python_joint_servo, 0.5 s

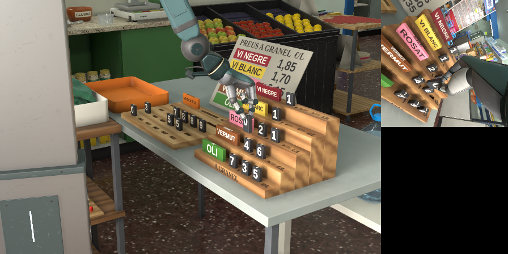R joints 95 42 113 -21 -29, 8 -575 956, -30 -17 -94, 30 -95 8, 1, tips 16 36 124, 16 58 126, 7 45 64. Torso joints 746. Base. Camera -1323 -152 1398, 93 -18 -33, -20 -98 -1
arm.servo_j([1.657, 0.740, 1.975, -0.366, -0.499])
arm.gripper.move(0.001)
arm.move_thumb(0.016, 0.036, 0.124)
arm.move_index(0.016, 0.058, 0.126)
arm.move_middle(0.007, 0.045, 0.064)
torso.move(0.746)
base.move(0.000, 0.000, 0.000)

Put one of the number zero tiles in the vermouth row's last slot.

arm.servo_j([1.758, 0.930, 1.775, -0.414, -0.644])
arm.gripper.move(0.000)
arm.move_thumb(0.017, 0.043, 0.122)
arm.move_index(0.017, 0.051, 0.124)
